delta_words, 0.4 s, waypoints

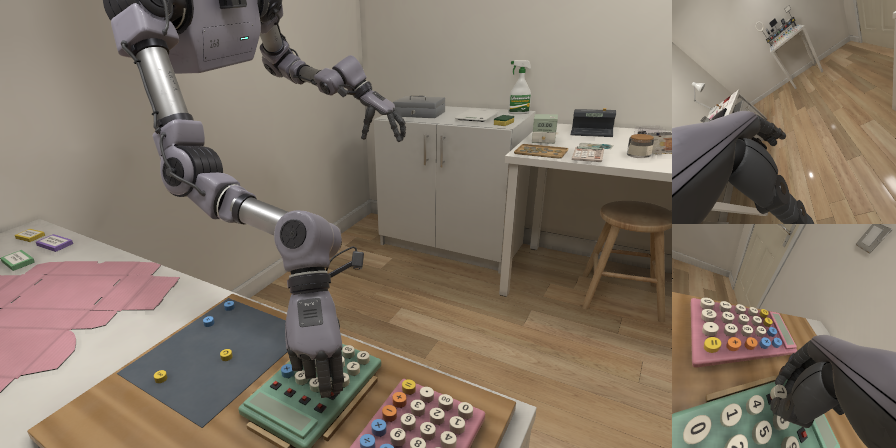R -48 517 557, 0 100 1, 11 1 -99, 14, tips 15 32 124, 22 62 125, 5 60 125, -12 43 56, -28 40 51. L 112 386 1453, 0 100 0, -92 0 40, 96, tips 15 12 123, 26 -105 124, 5 -106 125, -16 -106 122, -40 -102 103. Base. Camera 588, -3 42 91, 100 8 0

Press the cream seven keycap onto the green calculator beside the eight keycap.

R down 6 away 2 tipaway 0 close 14t501510497i499493498m500496498r500500500l500500500 L right 0 B500500500
